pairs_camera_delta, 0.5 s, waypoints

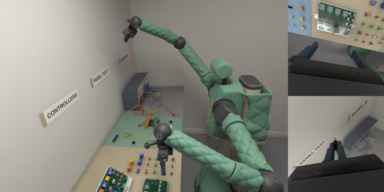R -158 -486 1589, -45 40 80, 74 -34 59, 12. L 110 362 976, 10 91 40, 20 -41 89, 110. Base. Camera 987, -10 -91 -40

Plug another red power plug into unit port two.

R: position x=-8 y=+10 z=-32 rotation rx=+0.0 ry=-0.1 rz=+0.0 grip=-12 | L: position x=+0 y=+0 z=+0 | base forward=+0 left=+0 turn_left=+0.0
